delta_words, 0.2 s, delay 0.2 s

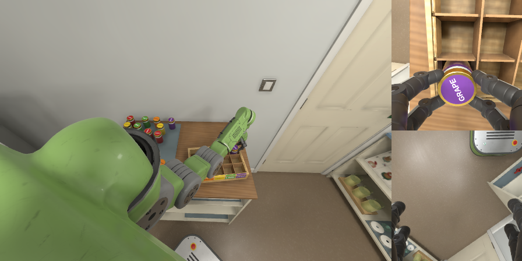R 506 602 -71, 0 100 0, -74 0 67, 126, tips 18 -74 147, 18 74 147, -18 74 147, -18 -74 147. L 238 711 519, 0 100 0, -100 0 -9, 33, tips 19 25 146, 18 -24 146, -18 -22 146, -18 23 146. Base. Head 42 47. Camera 1667, 0 73 68, 100 0 0

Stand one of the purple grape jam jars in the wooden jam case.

R right 0 tipaway 0 L right 0 tipaway 0 open 4t500502499i500498499m500498500r500502499 B500500500 E499500
